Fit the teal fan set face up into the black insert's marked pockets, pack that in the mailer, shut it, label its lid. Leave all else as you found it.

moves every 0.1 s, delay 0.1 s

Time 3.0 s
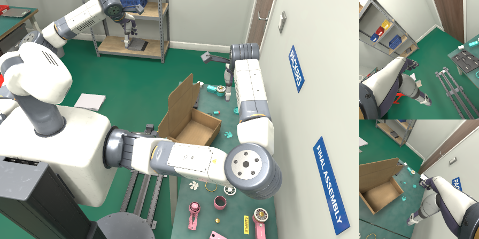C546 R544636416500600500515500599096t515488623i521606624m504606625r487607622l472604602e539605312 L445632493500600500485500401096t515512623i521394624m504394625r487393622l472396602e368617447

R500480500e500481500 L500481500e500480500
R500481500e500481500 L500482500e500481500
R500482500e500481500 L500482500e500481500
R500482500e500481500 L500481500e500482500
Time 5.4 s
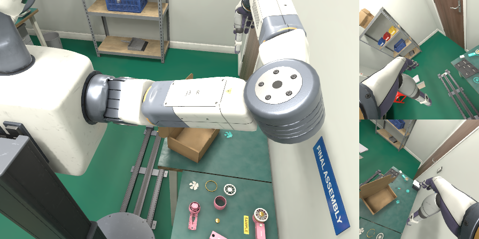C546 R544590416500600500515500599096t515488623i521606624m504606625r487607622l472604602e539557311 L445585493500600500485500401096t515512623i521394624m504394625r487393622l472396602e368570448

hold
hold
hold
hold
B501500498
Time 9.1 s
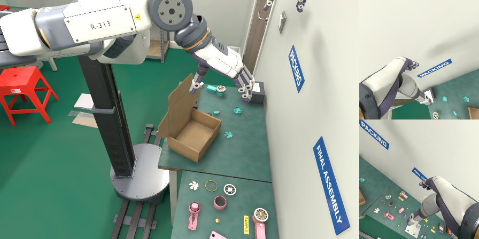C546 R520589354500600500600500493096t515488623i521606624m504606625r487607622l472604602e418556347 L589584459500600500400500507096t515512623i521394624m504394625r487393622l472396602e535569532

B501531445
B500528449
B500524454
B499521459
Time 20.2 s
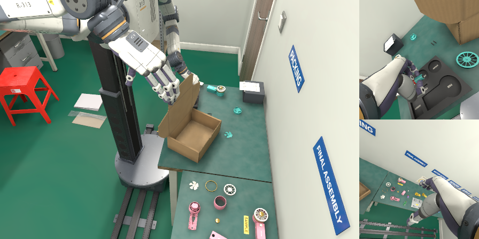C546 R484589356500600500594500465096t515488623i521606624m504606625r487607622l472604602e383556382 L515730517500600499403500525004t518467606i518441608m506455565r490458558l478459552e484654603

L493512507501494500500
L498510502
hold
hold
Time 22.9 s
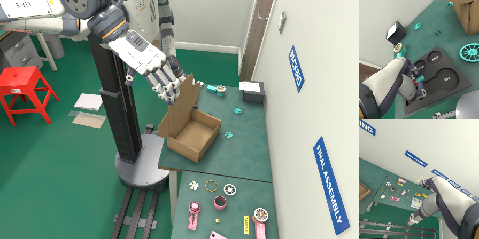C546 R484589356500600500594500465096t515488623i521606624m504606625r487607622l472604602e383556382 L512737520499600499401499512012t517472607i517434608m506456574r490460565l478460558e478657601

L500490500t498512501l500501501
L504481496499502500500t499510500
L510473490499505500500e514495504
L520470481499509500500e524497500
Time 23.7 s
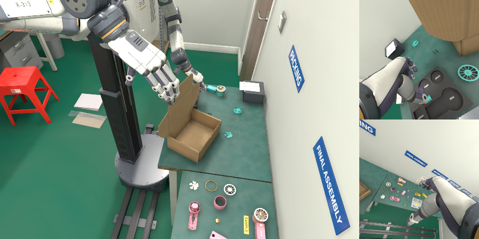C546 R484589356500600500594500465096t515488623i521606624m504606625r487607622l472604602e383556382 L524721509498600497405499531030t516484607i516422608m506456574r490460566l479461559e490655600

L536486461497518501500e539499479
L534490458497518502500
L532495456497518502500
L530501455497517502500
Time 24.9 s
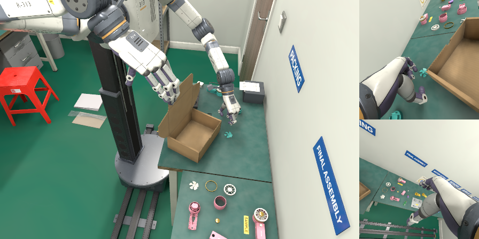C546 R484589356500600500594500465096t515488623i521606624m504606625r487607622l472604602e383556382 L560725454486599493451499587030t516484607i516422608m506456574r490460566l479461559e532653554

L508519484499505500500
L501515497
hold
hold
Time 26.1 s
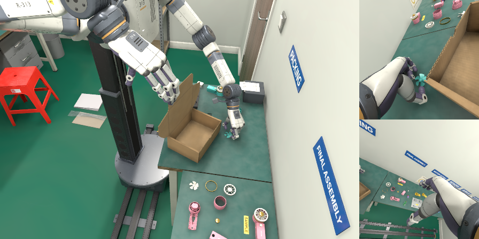C546 R484589356500600500594500465096t515488623i521606624m504606625r487607622l472604602e383556382 L564739445484598493459500591030t516484607i516422608m506456574r490460566l479461559e530654536

L501504500
hold
Lt499500500
hold
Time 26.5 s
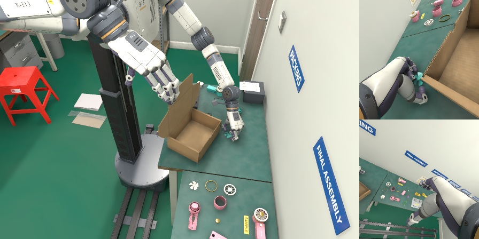C546 R484589356500600500594500465096t515488623i521606624m504606625r487607622l472604602e383556382 L564741445484598493459500591030t517484607i516422608m506456574r490460566l479461559e529654534

L500502500t500495500i500505500
hold
L500503500i500505500
Lt500496500i501505500
Li501505500
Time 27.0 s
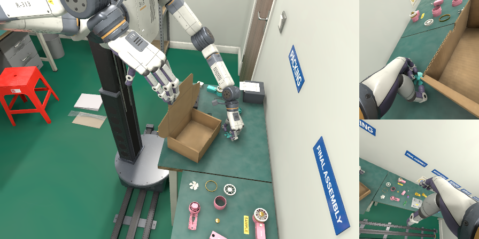C546 R484589356500600500594500465096t515488623i521606624m504606625r487607622l472604602e383556382 L564741445484598493459500591024t517481607i516427608m506456574r490460566l479461559e529654534

Lt500497500i501505500
Lt500497500i500505500
Li500499500
Lt499500500i500501499
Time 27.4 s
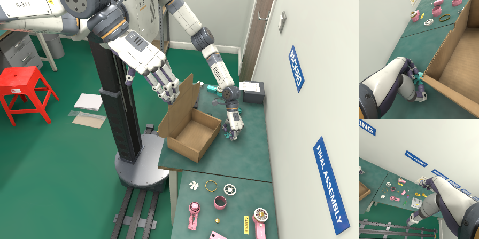C546 R484589356500600500594500465096t515488623i521606624m504606625r487607622l472604602e383556382 L564741445484598493459500591020t517479606i517432608m506456574r490460566l479461559e529654534

Lt500498499i501504498m500500498r500500498l500500499
Lm500500497r500500497l501500497
Lt500497500i501505499m500500497
Lm500500497r500500497
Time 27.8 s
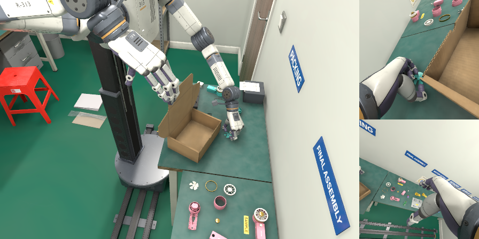C546 R484589356500600500594500465096t515488623i521606624m504606625r487607622l472604602e383556382 L564742445484598493459500591019t517478606i517432607m506456573r490460564l479461558e529654534

L500501500m500500497r500500497l500499498
L499497500
L499491501m500500497r499499498e508495510
L500482504l500499499
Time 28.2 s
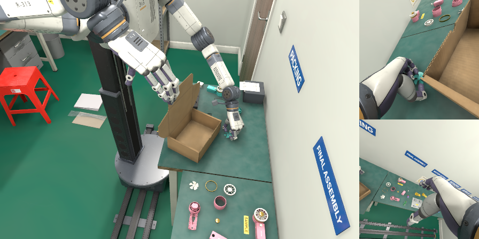C546 R484589356500600500594500465096t515488623i521606624m504606625r487607622l472604602e383556382 L564741445484598493459500591018t517477607i518433608m506456569r491460561l479460555e529654534

L500476511t499498499i500505499m500500498r500499499l500499499
L497481527i500504499r500499499
L495489542
L492496549i501505498
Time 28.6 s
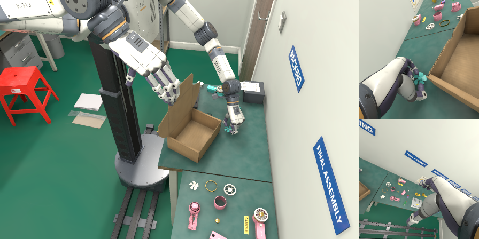C546 R484589356500600500594500465096t515488623i521606624m504606625r487607622l472604602e383556382 L563733450484599493459500591017t517477607i517433608m506456567r490459560l478459554e533652545

L489498551t500497498m500500499r500500499l500500499
L485499549
L481499549
L478499546500500500500
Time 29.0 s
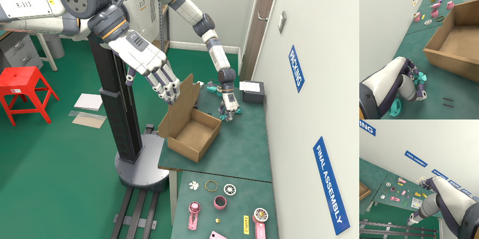C546 R484589356500600500594500465096t515488623i521606624m504606625r487607622l472604602e383556382 L559732471484599493459500591017t517476607i517433608m506456566r490458559l478459553e531650567

L475499547m500500501
L474499546r500500501l501500501
L474500545
L473500544
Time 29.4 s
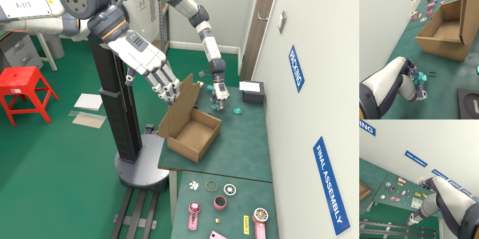C546 R484589356500600500594500465096t515488623i521606624m504606625r487607622l472604602e383556382 L548731491485599493459500591017t517476607i517433608m506456566r490459559l478459553e524647586

L472500543
L471499543r500500499
L472499543t499499499i500504499
L472500543
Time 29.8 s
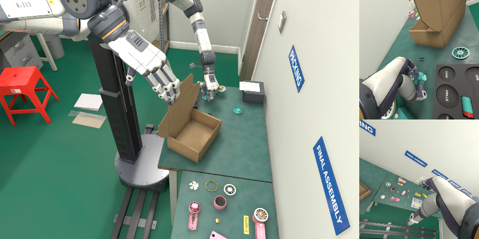C546 R484589356500600500594500465096t515488623i521606624m504606625r487607622l472604602e383556382 L536731509485599493459500591017t517476607i517433608m506456567r490459559l479459554e516640602

L472501542r500500501
L477505535500499501500
L482510528
L490512515
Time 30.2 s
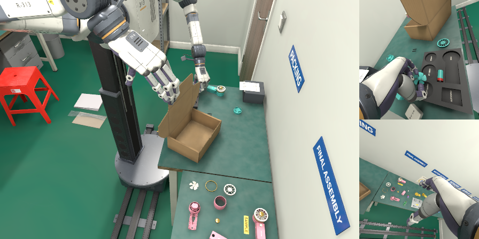C546 R484589356500600500594500465096t515488623i521606624m504606625r487607622l472604602e383556382 L525731526484598493458500591017t517477607i517433608m506456567r490459560l479459554e508632613

L496511505
hold
L501502499
hold
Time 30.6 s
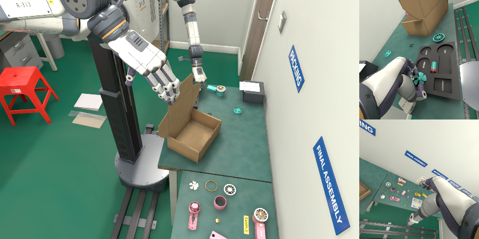C546 R484589356500600500594500465096t515488623i521606624m504606625r487607622l472604602e383556382 L522735530484598492458500591017t517477607i517433608m506456567r490459560l479459554e507632613

hold
L500501500500500501500
L500501500499500503500
L501502499499501506500
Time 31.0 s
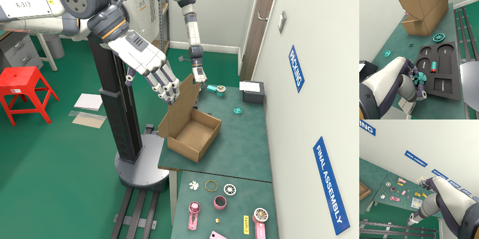C546 R484589356500600500594500465096t515488623i521606624m504606625r487607622l472604602e383556382 L522736530483598492458500591017t517477607i517433608m506456567r490459560l479459554e507632613

L502502500499501508500
L501502497498500508500
L502502500498499507500
L503502504500500505500
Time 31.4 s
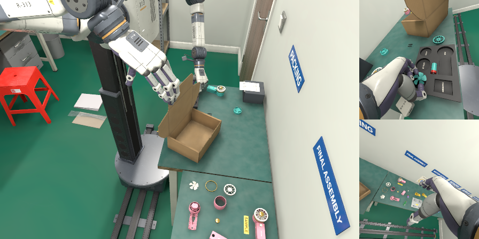C546 R484589356500600500594500465096t515488623i521606624m504606625r487607622l472604602e383556382 L522736529473596489459498591017t517477607i517433608m506456567r490459560l479459554e520627608

L503502506501500503500
hold
L499502501
Lt500498498i501505498
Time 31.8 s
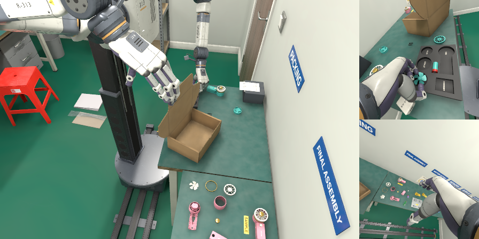C546 R484589356500600500594500465096t515488623i521606624m504606625r487607622l472604602e383556382 L523737530470595489458497591017t517477607i517433608m506456567r490459560l479459554e530622602

Lt500497498r499499499l500500499
Lm500500499
Lt500499499i500502499r500500499
L499501501t500501500i500500501m500500501r501501501l500500501
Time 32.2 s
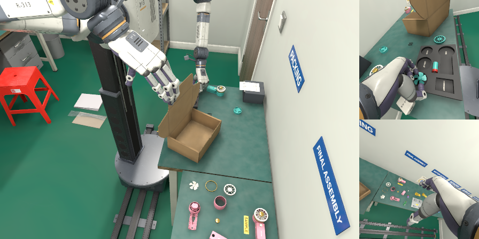C546 R484589356500600500594500465096t515488623i521606624m504606625r487607622l472604602e383556382 L523737530470595489458497591017t517476607i517433608m506456566r490458559l478459553e530622601

Lt499503500i499498500m500500501
Lt499505500i499495500r500500501
Lt497509502i499489500m500500502r500500502l500500501
Lt499505500i498488500m500500504r500501503l500500502
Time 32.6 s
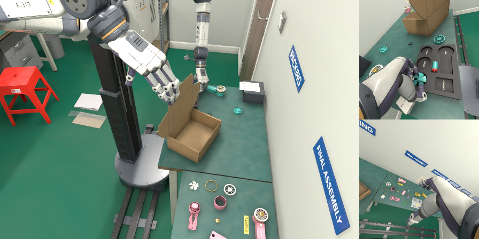C546 R484589356500600500594500465096t515488623i521606624m504606625r487607622l472604602e383556382 L523737530470595490458497591022t516480607i517431607m506456567r491459560l478459554e530622601

Lt499504500i498489500m500500505r500501504
Li499493500m500500505r500501503
Lr499500503l501502503
Lt500499500i500502501
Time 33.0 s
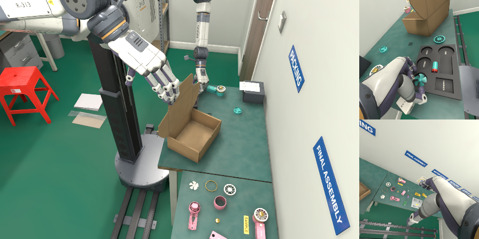C546 R484589356500600500594500465096t515488623i521606624m504606625r487607622l472604602e383556382 L523737530470595490458497591031t516484607i516420607m506456573r491460564l478459556e530622602

Lt501496500i501506500m500500499r500499499l501501501
Lt501494499i501508499m500500497r500500497l500500497
Lt501500500i500502501m500501500r500500499l500500499
Lt500502500m500500502r500500502l500500502
Lt499504500i499496502r500500502l500500502
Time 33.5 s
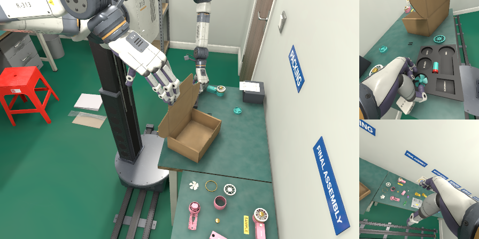C546 R484589356500600500594500465096t515488623i521606624m504606625r487607622l472604602e383556382 L523737530469595490458496591024t516480606i517426606m506456572r490460563l479461557e530622601

L500495500r500500502l500500502
L500488499t500501500i499496502
L501473499i500498500
L500457499i500500499
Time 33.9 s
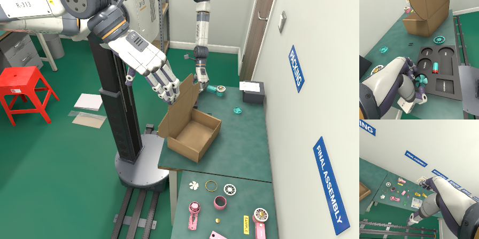C546 R484589356500600500594500465096t515488623i521606624m504606625r487607622l472604602e383556382 L523735530469595490458496591030t516484607i516422608m506456574r490460566l479461559e529621603

L499455500i500501499
L498463500e495474513
L499478499e501483504
Le502492501
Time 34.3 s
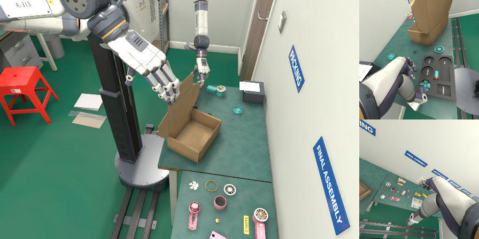C546 R484589356500600500594500465096t515488623i521606624m504606625r487607622l472604602e383556382 L523718531470595490458496591030t516484607i516422607m506456574r490460566l479461559e525610611

hold
hold
hold
L499499500
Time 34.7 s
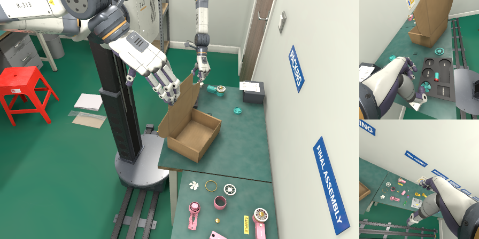C546 R485589356500600500594500465096t515488623i521606624m504606625r487607622l472604602e383556382 L523716530469595490458496591029t516484607i516422607m506456574r490460566l479461559e525609612

L500499498
L500499495499501500500
L500499493
L500499490498502500500e500506498
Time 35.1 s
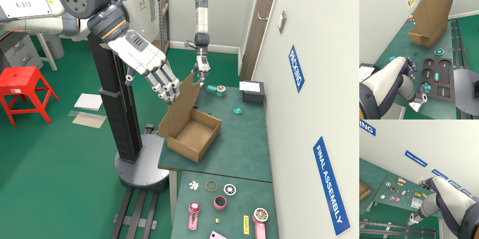C546 R484589356500600500594500465096t515488623i521606624m504606625r487607622l472604602e383556382 L523715529469595489459497591029t516484607i516422607m506456574r490460566l479461559e526609611

L498498487498502500500e499509498
L498497484498502499500
L498495481497503499500
L498495479497503499500
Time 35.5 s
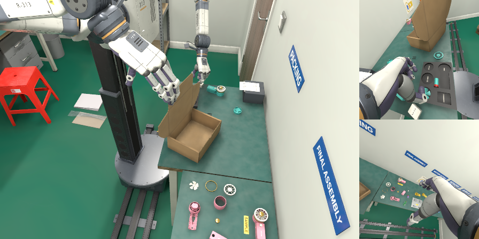C546 R484589356500600500594500465096t515488623i521606624m504606625r487607622l472604602e383556382 L523715524470594488461499592029t516484607i516422607m506456574r490460566l479461559e525612610

L499494477496503499500e499513496
L498493475496502499500e496516497
L498491474495502499500e497516495
L497490473495502499500e496517496
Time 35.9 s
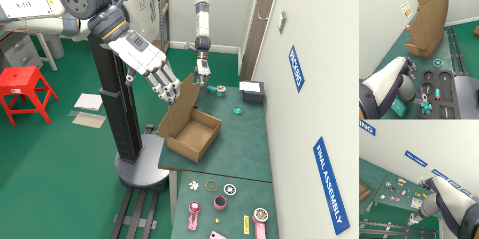C546 R484589356500600500594500465096t515488623i521606624m504606625r487607622l472604602e383556382 L522712514470594484465505594029t516484607i516422607m506456574r490460566l479461559e526617608

L498489472494502499500e494519496
L499488472494501498500e492520496
L500487472494500498500e491521496
L501485474494500499500e489522497
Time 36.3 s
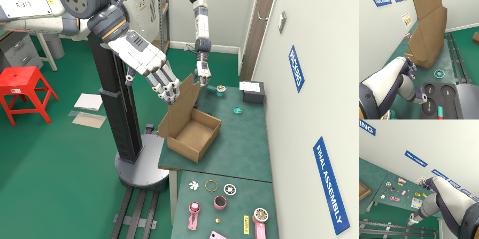C546 R484589356500600500594500465096t515488623i521606624m504606625r487607622l472604602e383556382 L522707502471593478468513594029t516484607i516422607m506456574r490460566l479461559e523625606

L503484476494499499500e486522497
L505483478494497498500e483522498
L507483481494496498500e481522498
L509484486494495498500e478522499
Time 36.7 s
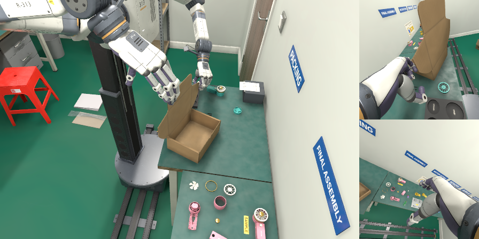C546 R484589356500600500594500465096t515488623i521606624m504606625r487607622l472604602e383556382 L523701491474592469467521592029t516484607i516422607m506456574r490460566l479461559e518634605

L512485491495494499500e475521500
L515486496496493499500e473520501
L517487501497492498500e471518501
L519489508498491498500e469516502
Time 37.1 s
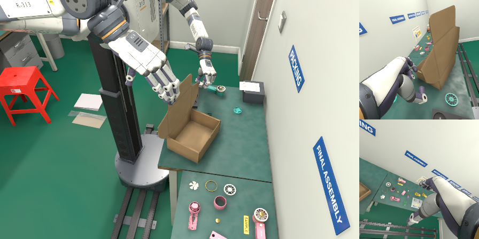C546 R484589356500600500594500465096t515488623i521606624m504606625r487607622l472604602e383556382 L528694487478590461460528587029t516484607i516422607m506456574r490460566l479461559e508643605

L519491514499490499500e467514503
L520493520500489499500e465512504
L520496527501489498500e464509504
L520499533503488499500e463507504
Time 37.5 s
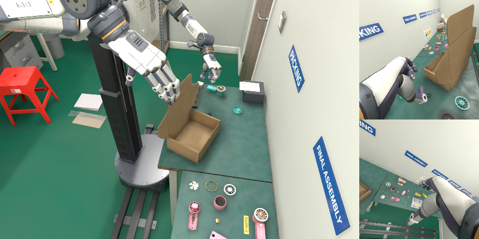C546 R484589356500600500594500465096t515488623i521606624m504606625r487607622l472604602e383556382 L536690492486589457449531580029t516484607i516422607m506456574r490460566l479461559e495648606

L518501538504488499500e463505504
L516502542505488499500e463502504
L514503546506488499500e464499504
L511504550508488500500e464496504
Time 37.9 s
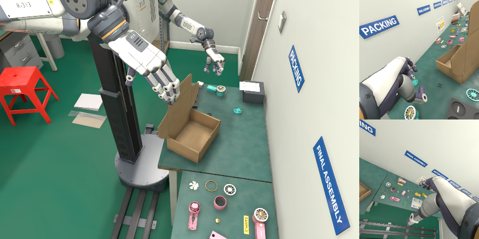C546 R484589356500600500594500465096t515488623i521606624m504606625r487607622l472604602e383556382 L544690508494591460436527572029t516484607i516422607m506456574r490460566l479461559e479650608

L508504552508488500500e466495504
L505503553509489500500e467493504
L502503553509489501500e469491504
L499502552509490501500e471490503
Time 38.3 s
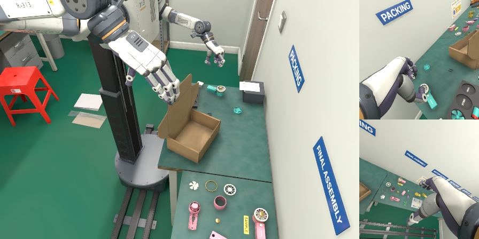C546 R484589356500600500594500465096t515488623i521606624m504606625r487607622l472604602e383556382 L547692530500595470424520562029t516484607i516422607m506456574r490460566l479461559e464648610

L497501551510491501500e472489503
L495499548510492501500e475489503
L494498545509493501500e478488502
L493498541508493501500e480489502
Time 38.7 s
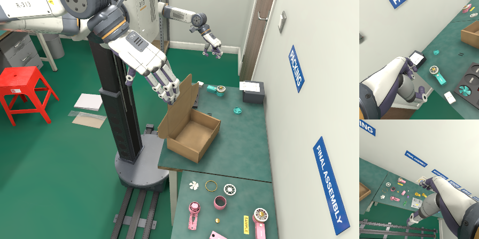C546 R484589356500600500594500465096t515488623i521606624m504606625r487607622l472604602e383556382 L546692552502599483416511553029t516484607i516422607m506456574r490460566l479461559e452643611

L493497537508494501500e483489502
L493497533507495501500e485490501
L494497527506496501500e488491501
L495497522505497501500e491493501
